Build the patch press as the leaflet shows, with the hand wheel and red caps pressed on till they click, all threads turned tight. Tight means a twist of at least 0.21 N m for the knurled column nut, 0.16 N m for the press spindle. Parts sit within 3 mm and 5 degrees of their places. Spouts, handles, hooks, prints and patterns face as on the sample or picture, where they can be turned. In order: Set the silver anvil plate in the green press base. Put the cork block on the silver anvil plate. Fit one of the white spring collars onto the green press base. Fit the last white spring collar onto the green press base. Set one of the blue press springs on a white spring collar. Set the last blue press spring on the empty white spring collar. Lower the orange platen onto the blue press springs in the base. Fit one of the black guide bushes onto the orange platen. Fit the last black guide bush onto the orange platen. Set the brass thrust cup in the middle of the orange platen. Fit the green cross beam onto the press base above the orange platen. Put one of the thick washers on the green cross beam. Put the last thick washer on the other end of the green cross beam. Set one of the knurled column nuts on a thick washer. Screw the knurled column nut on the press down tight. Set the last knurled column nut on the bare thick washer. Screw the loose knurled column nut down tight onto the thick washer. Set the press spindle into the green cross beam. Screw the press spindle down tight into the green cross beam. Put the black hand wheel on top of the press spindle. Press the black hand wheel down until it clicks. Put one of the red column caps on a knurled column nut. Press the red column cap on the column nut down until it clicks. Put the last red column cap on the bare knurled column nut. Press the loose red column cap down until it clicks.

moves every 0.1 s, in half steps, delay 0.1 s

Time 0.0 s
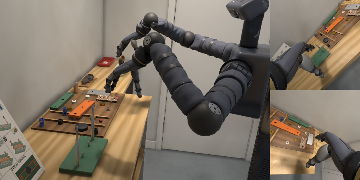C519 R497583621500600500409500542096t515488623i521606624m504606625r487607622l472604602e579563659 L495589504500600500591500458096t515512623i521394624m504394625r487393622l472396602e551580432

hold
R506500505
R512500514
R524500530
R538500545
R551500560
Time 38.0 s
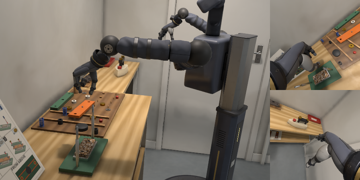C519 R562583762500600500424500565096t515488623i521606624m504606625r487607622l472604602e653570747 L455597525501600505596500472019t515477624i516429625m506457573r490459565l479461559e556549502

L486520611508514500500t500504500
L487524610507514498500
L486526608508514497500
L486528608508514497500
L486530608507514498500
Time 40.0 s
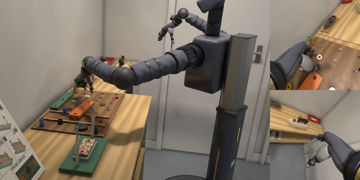C519 R562583762500600500424500565096t515488623i521606624m504606625r487607622l472604602e653570747 L443637635522595522571500430025t515481624i515425626m506456574r490460566l479461560e492589539

L498522517500502500500
L499512504
hold
hold
hold
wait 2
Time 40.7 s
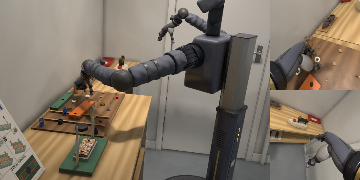C519 R562583762500600500424500565096t515488623i521606624m504606625r487607622l472604602e653570747 L442640637522595522571500429025t515481624i515425626m506456574r490460566l479461560e492591542

L499504501
L496508502
L496510502
L497510503501500501500
L499510501
L500510500
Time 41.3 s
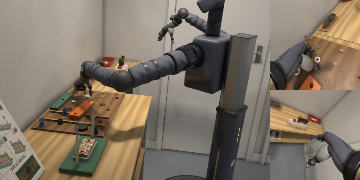C519 R562583762500600500424500565096t515488623i521606624m504606625r487607622l472604602e653570747 L442642638522595522571500429025t515481624i515425626m506456574r490460566l479461560e491592542

L500510500
L499510501
L499510501
L500512500
L500512497
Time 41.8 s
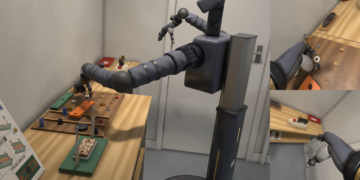C519 R562583762500600500424500565096t515488623i521606624m504606625r487607622l472604602e653570747 L441645638522595522571500429025t515481624i515425626m506456574r490460566l479461560e492593543

L499510499e499498501
L500510500e499498501
L500512500e499500501
L500500500
hold
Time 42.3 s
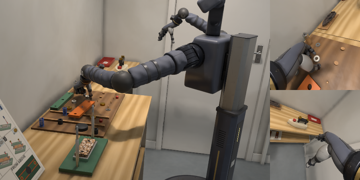C519 R562583762500600500424500565096t515488623i521606624m504606625r487607622l472604602e653570747 L441647638521595522571501429026t516482624i515425626m506456574r490460566l479461560e491592543

hold
hold
hold
hold
Lt499496501i500505500
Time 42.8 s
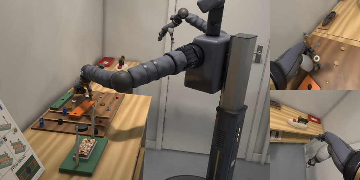C519 R562583762500600500424500565096t515488623i521606624m504606625r487607622l472604602e653570747 L441647638521595522571500429025t515481624i515425626m506456574r490460566l479461560e491592543

L501500499t500495500i500506500
Li500506500
Lt500494500i500506500
Li500506500
Lt499496500i500506500
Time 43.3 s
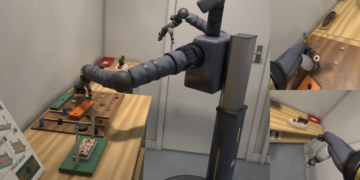C519 R562583762500600500424500565096t515488623i521606624m504606625r487607622l472604602e653570747 L441646637521595522571500429015t516476625i515434626m506456574r490460566l479461560e491592543

Lt499495500i500506500
Lt499494500i500506500
Lt499498499i500503499
Lt500494498i501506498m500500499r500500499l500500499
Lt501490497i502510496m500500497r500500497l500500497
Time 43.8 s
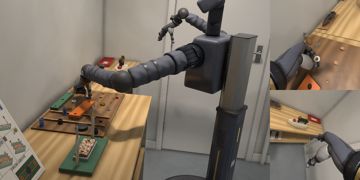C519 R562583762500600500424500565096t515488623i521606624m504606625r487607622l472604602e653570747 L441646638521595522571500429012t515474625i515438626m506456574r490460566l479461560e491592543

Lt500491498i501507498l501500497
Lt500494499i500504499m500500497r500500497
Lm500500497r500500497l501500498
L500500500m500500497l500500498
L500490500m500500497r500499498
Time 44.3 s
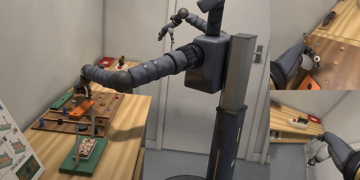C519 R562583762500600500424500565096t515488623i521606624m504606625r487607622l472604602e653570747 L441646638521595522571500429011t515473624i515438626m507456570r490460562l479461556e491592543

L501476496
L503462476500494500500
L504456450500490500500
L507454420500484500500
L510456402500480500500
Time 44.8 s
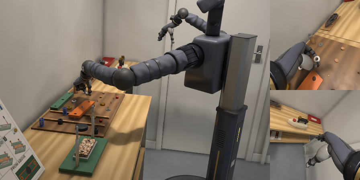C519 R562583762500600500424500565096t515488623i521606624m504606625r487607622l472604602e653570747 L442637628520595523576500435011t515473624i515438626m507456568r490459561l479461555e495585534

L511458395500478500500
L511460395501478499500
L511464392501478499500t501495499l500499499
L513466390499478499500
L511466392499478499500
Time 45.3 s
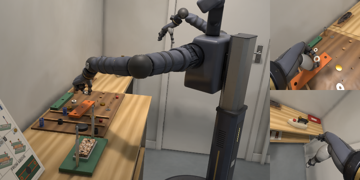C519 R562583762500600500424500565096t515488623i521606624m504606625r487607622l472604602e653570747 L445627599514595527588501452011t515473624i515438626m507456568r490459561l478460554e512564516

L511468392500478500500
L510470390500478500500
L511470389500478500500
L511472389500478500500
L513472390499478499500
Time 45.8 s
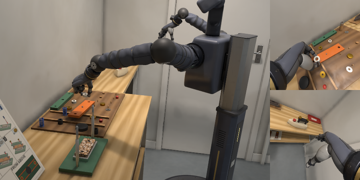C519 R562583762500600500424500565096t515488623i521606624m504606625r487607622l472604602e653570747 L448619569508595530596501471011t515473624i515438626m507456568r490459561l478460554e532549508

L510472390499478499500
L510474390500478500500
L511474389500478500500
L514476389499476499500
L511476389500476500500
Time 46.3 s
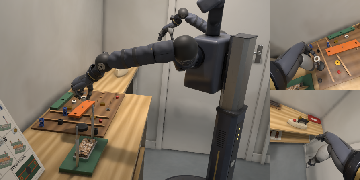C519 R562583762500600500424500565096t515488623i521606624m504606625r487607622l472604602e653570747 L451612539502595531600501493011t515473624i515438626m507456568r490459561l478460554e549546504

L511476389500478500500
L511478389500478500500
L511478389499476499500
L511478389499476499500
L511480389500478500500
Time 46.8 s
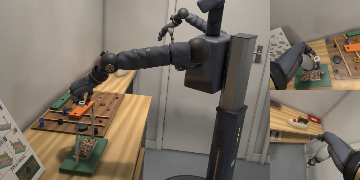C519 R562583762500600500424500565096t515488623i521606624m504606625r487607622l472604602e653570747 L453605510495595531599500514011t515473624i515438626m507456568r490459561l478460554e558548502

L511484389500478500500
L511486389500476500500
L511488392499476499500
L510490396499478499500
L508498410500482500500t501494499
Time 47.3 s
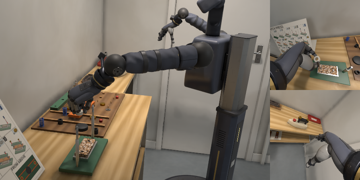C519 R562583762500600500424500565096t515488623i521606624m504606625r487607622l472604602e653570747 L456602483490595530594500533011t515473624i515438626m507456568r490459561l478460554e559551502

L508504429499484501500e489508498
L505510456497490500500t501493498i501506498r500499499e490502499
L503512476499494499500t501495499m500500499
L500508492i501505499
hold
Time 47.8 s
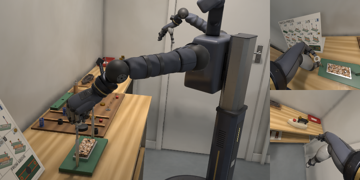C519 R562583762500600500424500565096t515488623i521606624m504606625r487607622l472604602e653570747 L457604469487595528591500543011t516473624i515438625m507456567r490458560l478460554e556554501

hold
Lm500500501
hold
L500506500
L500512497
L499516499
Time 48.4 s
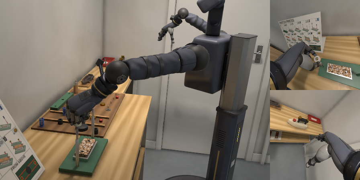C519 R562583762500600500424500565096t515488623i521606624m504606625r487607622l472604602e653570747 L457605469487595528591500542011t516473624i516438626m507456568r490458560l479460554e556554501

L500518500
L500526500
L500536500
L500542500
L500540500
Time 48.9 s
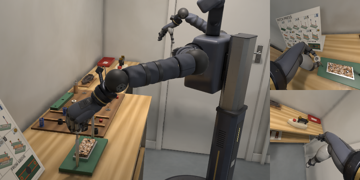C519 R562583762500600500424500565096t515488623i521606624m504606625r487607622l472604602e653570747 L457613469487595528591500542011t516473624i516438626m507456568r490458560l479460554e556558500

L500532500
L500526500
L501526501
L500530500
L500544500
